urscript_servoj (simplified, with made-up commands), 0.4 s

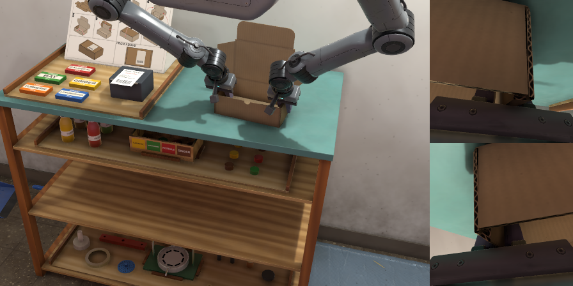R joints 42 27 -104 86 -1 -58 103, 435 -80 35, 57 2 -82, -1 100 1, 14. L joints 28 34 -87 89 7 -54 82, 432 136 28, 56 0 -83, -1 100 0, 22. Torso joints 714. Base. Camera -1023 -435 860, 77 32 -55, 40 -92 2
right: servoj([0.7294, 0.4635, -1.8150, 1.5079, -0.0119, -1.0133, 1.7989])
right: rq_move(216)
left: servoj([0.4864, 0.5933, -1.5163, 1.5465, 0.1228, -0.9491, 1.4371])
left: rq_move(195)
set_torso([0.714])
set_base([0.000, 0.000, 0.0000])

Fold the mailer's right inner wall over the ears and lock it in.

right: servoj([0.7312, 0.4648, -1.8161, 1.5049, -0.0144, -1.0167, 1.7953])
right: rq_move(254)
left: servoj([0.4921, 0.5864, -1.5494, 1.5234, 0.1707, -0.9304, 1.4229])
